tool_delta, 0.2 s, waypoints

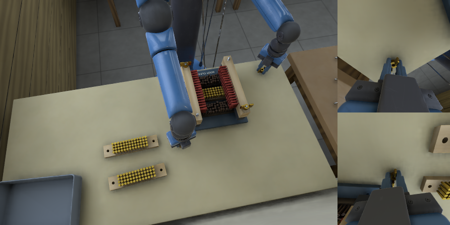R 34 773 196, 0 100 0, -91 0 -41, 17. L 424 774 539, 1 100 0, -76 1 65, 17. Base. Camera 789, -1 92 39, 100 1 0

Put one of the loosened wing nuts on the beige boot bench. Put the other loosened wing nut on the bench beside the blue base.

R500500500500500499529 L500500500500500500529 B500500500
